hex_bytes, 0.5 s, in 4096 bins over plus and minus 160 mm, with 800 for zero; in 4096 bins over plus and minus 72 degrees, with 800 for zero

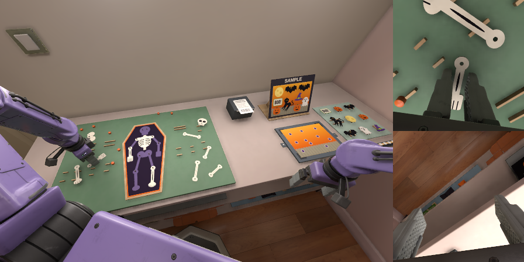R 390 511 172, 0 100 0, -96 0 28, 94. L -462 585 314, 0 100 0, -78 0 62, 20. Base. Head 16 50. Camera 1409, 0 77 64, 100 0 0

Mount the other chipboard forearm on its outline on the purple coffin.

8008008008008008000007FD8016F5800800800FFF800800800800800
